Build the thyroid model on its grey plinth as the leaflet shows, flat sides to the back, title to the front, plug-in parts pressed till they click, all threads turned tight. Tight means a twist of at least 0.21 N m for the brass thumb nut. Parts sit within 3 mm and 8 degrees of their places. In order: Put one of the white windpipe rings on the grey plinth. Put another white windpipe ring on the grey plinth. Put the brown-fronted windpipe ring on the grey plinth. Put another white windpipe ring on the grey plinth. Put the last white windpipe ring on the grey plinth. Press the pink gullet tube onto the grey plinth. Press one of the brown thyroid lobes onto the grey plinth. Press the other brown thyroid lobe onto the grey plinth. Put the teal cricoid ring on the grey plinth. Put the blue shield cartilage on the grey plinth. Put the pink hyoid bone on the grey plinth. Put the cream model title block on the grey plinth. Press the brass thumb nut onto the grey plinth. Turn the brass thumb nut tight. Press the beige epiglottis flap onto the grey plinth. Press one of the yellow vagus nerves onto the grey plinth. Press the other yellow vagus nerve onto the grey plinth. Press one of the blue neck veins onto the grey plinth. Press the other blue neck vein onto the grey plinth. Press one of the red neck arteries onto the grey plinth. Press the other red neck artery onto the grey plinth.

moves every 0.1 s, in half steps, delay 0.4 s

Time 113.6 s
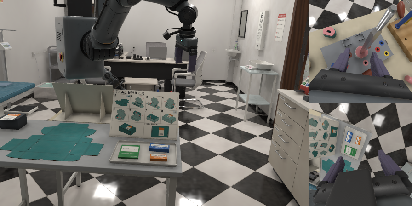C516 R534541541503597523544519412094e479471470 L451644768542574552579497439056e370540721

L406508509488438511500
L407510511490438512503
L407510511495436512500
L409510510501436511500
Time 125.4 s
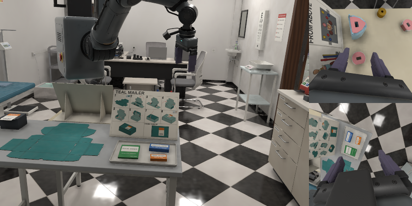C516 R534541542503597523544519412094e479471470 L364658753448584517531500595059e365537720

L503502501500500500460
L500500500500500500460
L500500500500500500490
L500500500500500500490
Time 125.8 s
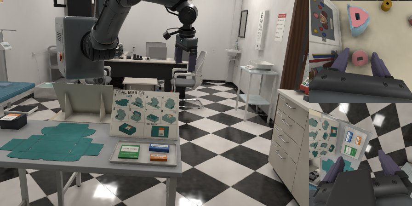C516 R534541541503597523544519412094e479471470 L364665753448584517531500595058e369543720

L500496500499500498490
L500480500499502498500
L508460503499506498500
L534448510496514496500
L563442513492524493500
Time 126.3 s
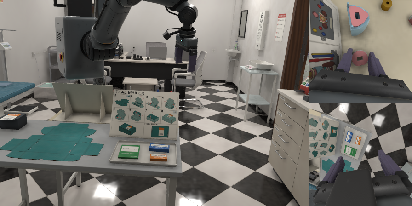C516 R534541542503597523544519412094e479471470 L364665753448584517531500595043e369543720

L585442518491536491500
L595444519490544489500
L598446520490550489500
L597448523490554489500
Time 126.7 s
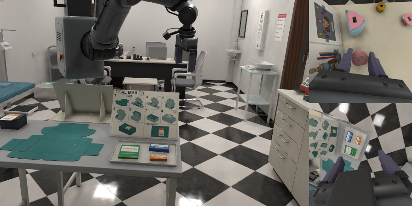C516 R534541541503597523544519412094e479471470 L367657754451585518537501593043e366537720

L597448523495556489500
L598450522497558490500
L598452520501558493500
L598450520504560494500
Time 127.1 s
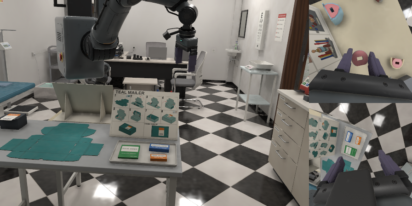C516 R534541542503597523544519412094e479471470 L388644758465590526565504576043e364530720

L600450521506560495500
L600450521509558496500
L602450520513556498500
L600450521515552499500
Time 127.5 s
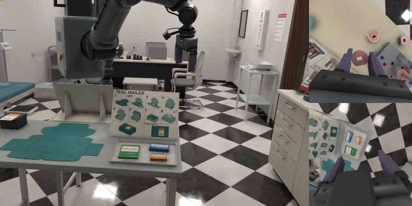C516 R534541542503597523544519412094e479471470 L409633763484593535591500541043e363526720

L598450522515546499500
L593454520513540500500
L582464517512530501500
L567478513509520500500
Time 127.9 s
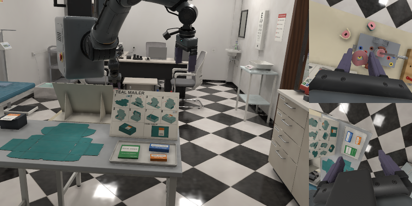C516 R534541542503597523544519412094e479471470 L432622767504590543600497496043e364526721

L542500508506512499500
L517518503503506501500
L504516500
hold
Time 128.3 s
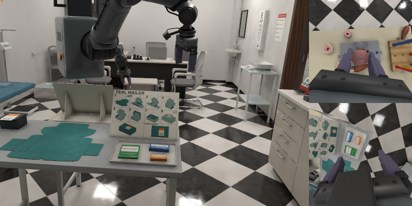C516 R534541542503597523544519412094e479471470 L452612772518585549594499466043e370530722

L498500501
hold
hold
hold
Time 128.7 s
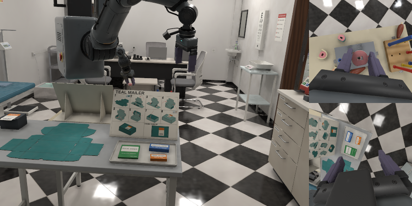C516 R534541541503597522544519412094e479471470 L458613773521584550592500461043e374534723

L502502499502506499500
L501502497502510499500
L499504498
L500504500
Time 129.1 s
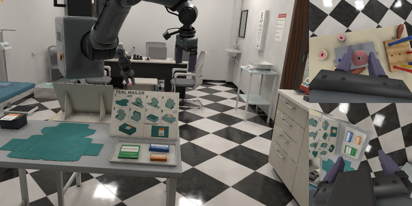C516 R534541541503597523544519412094e479471470 L458613773521584550592500461043e373533723

L500510500
L500516500
L500512500
hold
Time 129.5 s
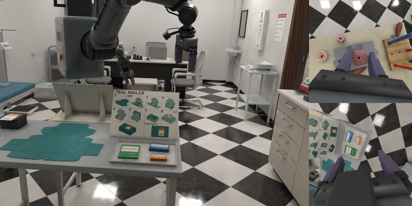C516 R534541542503597523544519412094e479471470 L458614772523584549590500457043e372533723

hold
hold
hold
L500518500
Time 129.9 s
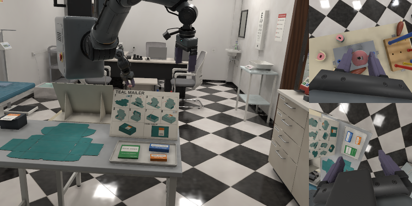C516 R534541542503597523544519412094e479471470 L458616772524584549590500457043e372534723

L500538500
L500548500
L501550502e512514501
L500568500e516520501
L501582502
L501582502
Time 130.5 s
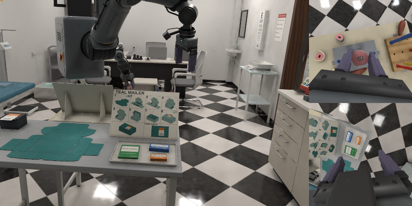C516 R534541542503597523544519412094e479471470 L458621772523584549590500457043e373535723

L501572502
L501554502
L501538502
L501518502
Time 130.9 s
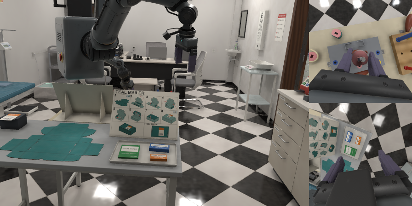C516 R534541541503597522544519412094e479471471 L458636773523584549590500457043e377541722

L501504502
hold
hold
L499500503500500500514
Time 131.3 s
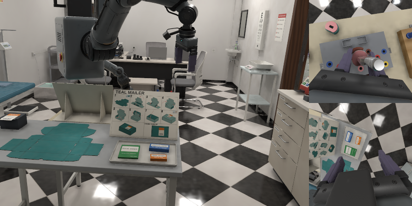C516 R534541541503597522544519412094e479471471 L458647773523584549590500457043e381547721

hold
hold
hold
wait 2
L499490494
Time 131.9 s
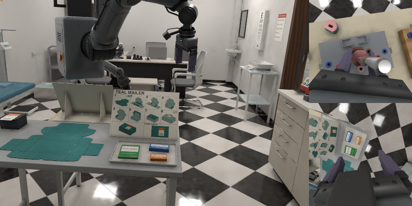C516 R534541541503597523544519412094e479471470 L458649773523584549590500457044e381547721

L495470487
L486448480499498498500
L472428471497496499500
L446428469498492501500
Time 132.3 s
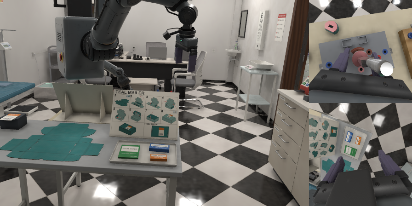C516 R534541541503597523544519412094e479471471 L458649773523584549590500457057e381547721

L415444473498488501500
L389466480496484502500
L377484486496482502500
L376498493498482501500
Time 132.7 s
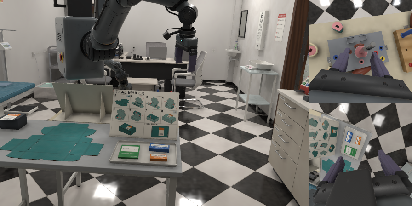C516 R534541542503597523544519412094e479471470 L453636767523584549591499459057e374540722

L374504499498482501500
L375504505498480501500
L378504515498478501500
L379506523498478501500e474462480
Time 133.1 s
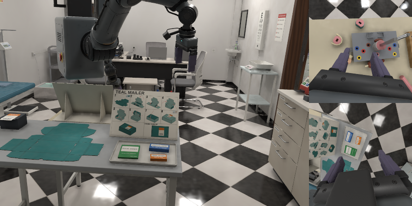C516 R534541542503597523544519412094e479471470 L429629764516585551596500470057e360524719

L378506533498480501500
L382506542500480500500
L387504550502478499500
L392504557501478502500
